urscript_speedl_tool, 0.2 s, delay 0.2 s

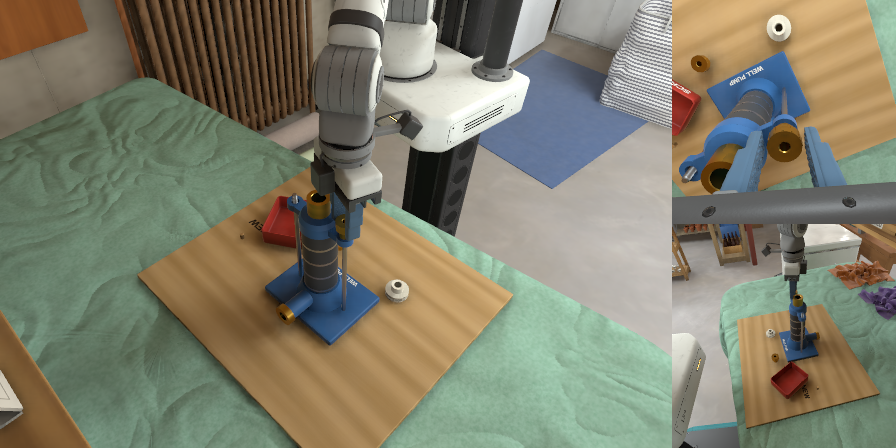R 14 504 506, 0 100 0, 43 0 -90, 35. Camera 1538, 0 71 70, 100 0 0

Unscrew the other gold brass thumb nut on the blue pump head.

speedl(in_tool([-0.001, 0.001, 0.002, -0.01, 0.00, 1.94]), a=5)
rq_move(173)
